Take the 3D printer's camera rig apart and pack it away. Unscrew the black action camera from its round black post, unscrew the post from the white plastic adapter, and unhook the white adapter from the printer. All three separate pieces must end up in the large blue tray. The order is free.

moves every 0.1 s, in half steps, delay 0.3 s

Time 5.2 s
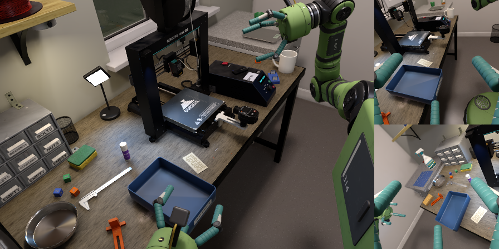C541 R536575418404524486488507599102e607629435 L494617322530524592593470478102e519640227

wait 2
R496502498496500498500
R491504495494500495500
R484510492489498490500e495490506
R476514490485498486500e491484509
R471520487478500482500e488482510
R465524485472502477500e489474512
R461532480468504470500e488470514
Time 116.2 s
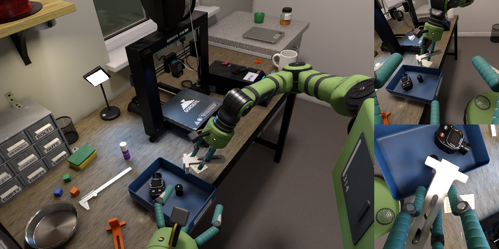C541 R497659387451586488418459540037e580621437 L494617323530524592593470478102e519640227

R470530458
R486520479500492504500
hold
hold
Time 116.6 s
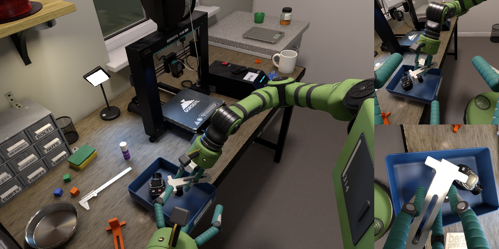C541 R487663371447582479416451523037e568628430 L494617322530524592593470478102e519640227

hold
hold
R500526500
R502554501
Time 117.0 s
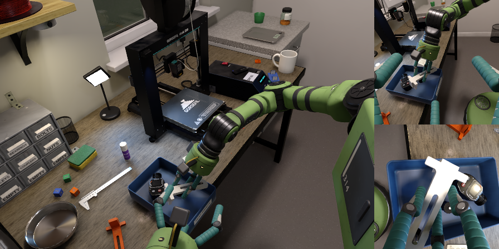C541 R485666368446581478416449520037e567630428 L494617322530524592593470478102e519640227

R502582501
R502592501
R502578501
R503558499e506516492
R501530498
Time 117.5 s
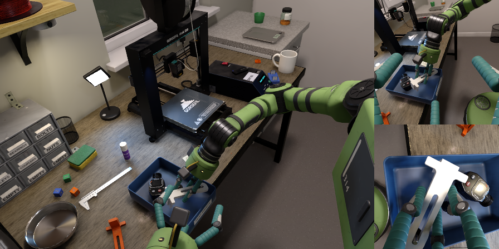C541 R485672368446581477416449520037e568633427 L494617322530524592593470478102e519640227

hold
hold
hold
R500500500500502500510
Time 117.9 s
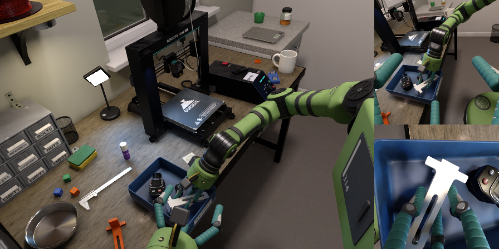C541 R485682368446581478416449520037e570636426 L494617323530524592593470478102e519640227

R500500500500502500509
R500500500
R500502500501500498500
R500498500
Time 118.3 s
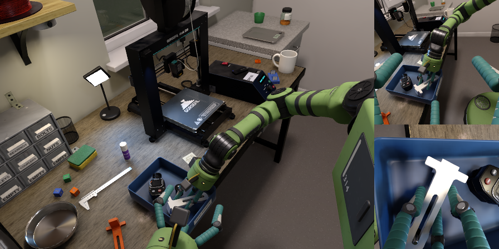C541 R485683368446581478416449520040e570636426 L494617322530524592593470478102e519640227

R504476502502500496500
R509446505503500495500
R514408507504500493500
R519386507504500488500
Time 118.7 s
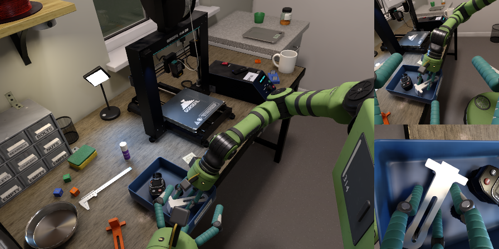C541 R485683368446581478416449520046e570636426 L494617322530524592593470478102e519640227

R519384507505500487500
R517398506504500488500
R512432504
hold
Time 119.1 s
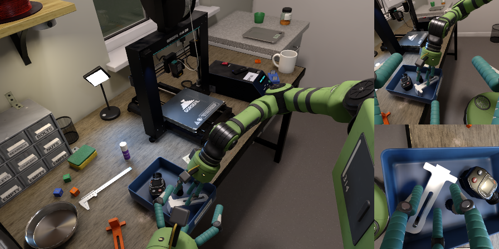C541 R487672369448583479415452520046e568631428 L494617323530524592593470478102e519640227

hold
hold
hold
hold
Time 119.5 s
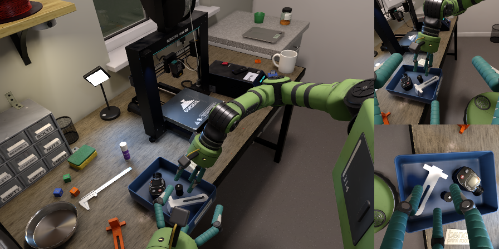C541 R489659370452586481412456519046e564625429 L494617322530524592593470478102e519640227

hold
hold
hold
hold
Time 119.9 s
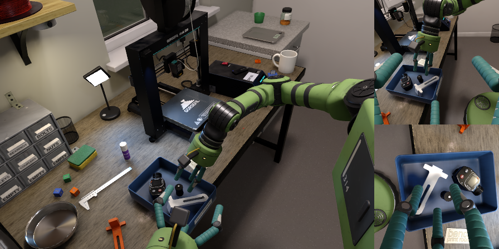C541 R489659370453586481412456519046e564625429 L494617322530524592593470478102e519640227

hold
hold
hold
hold
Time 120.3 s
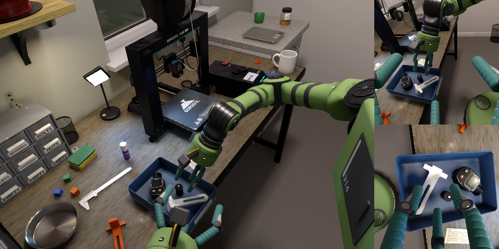C541 R489659370453586481412456519046e564625429 L494617323530524592593470478102e519640227

done
